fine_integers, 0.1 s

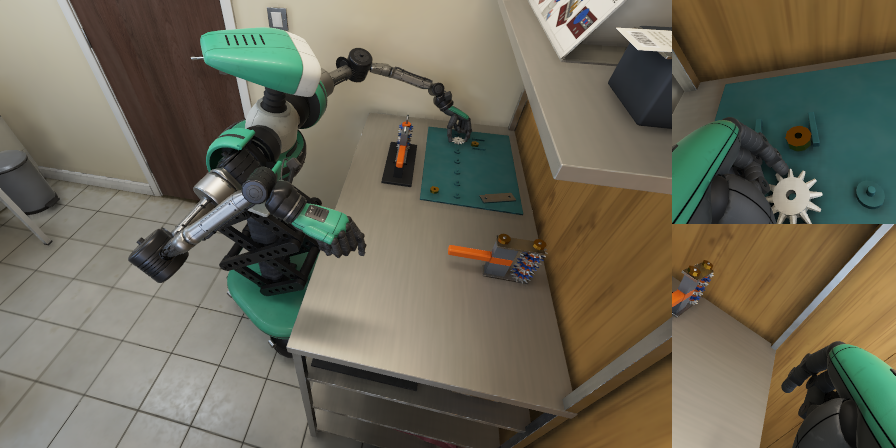R 414 -404 253, 31 1 -95, 95 0 31, 39, tips 15 10 125, 16 84 126, 7 44 74, -10 40 66, -21 39 59. L 648 499 25, 15 -42 -90, -95 -33 0, 31, tips 15 -14 124, 15 -76 125, 6 -44 74, -10 -40 66, -22 -39 59. Base. Camera 542 -860 815, -21 67 -71, 96 30 -1
41370,-40450,25301,20529,20581,3371,3932,1499,964,12452,1555,8413,12567,653,4378,7382,-985,3984,6597,-2124,3937,5921,64750,49932,2530,23024,-16410,5378,3147,1524,-1363,12439,1535,-7640,12543,632,-4380,7444,-992,-4010,6638,-2154,-3905,5931,0,0,0

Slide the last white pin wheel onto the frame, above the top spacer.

41350,-40436,25323,20528,20580,3372,3951,1504,965,12456,1558,8431,12567,654,4379,7393,-989,3989,6563,-2101,3928,5923,64753,49939,2528,23025,-16411,5378,2884,1524,-1495,12438,1535,-7210,12542,557,-4378,7457,-998,-4037,6668,-2133,-3905,5915,-1,-1,-4
